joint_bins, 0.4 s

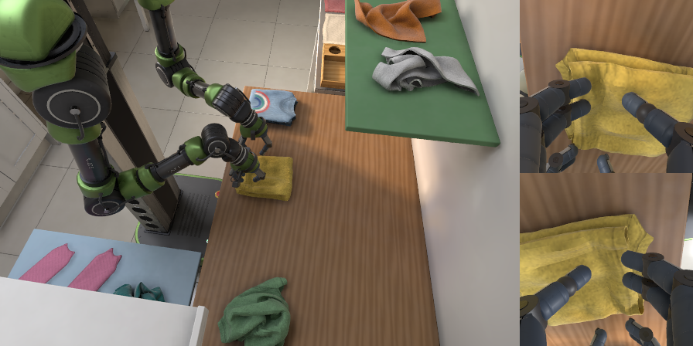R joints -29 -21 131 -19 -72 -143, 368 -85 870, 5 12 -99, -99 11 -4, 29, tips 0 -23 145, 12 22 146, -12 22 146. L joints -40 -14 126 -25 -77 -134, 374 22 871, 5 -12 -99, 99 10 4, 29, tips 0 24 145, 12 -23 146, -12 -22 146. Torso joints 626. Base. Camera 479 -593 1766, -7 51 -86, 99 14 0

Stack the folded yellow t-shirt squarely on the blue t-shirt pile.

143 157 110 149 96 110 58 128 128 128 128 128 128 128 128 128 145 151 112 152 103 109 59 128 128 128 128 128 128 128 128 128 128 128 128 128
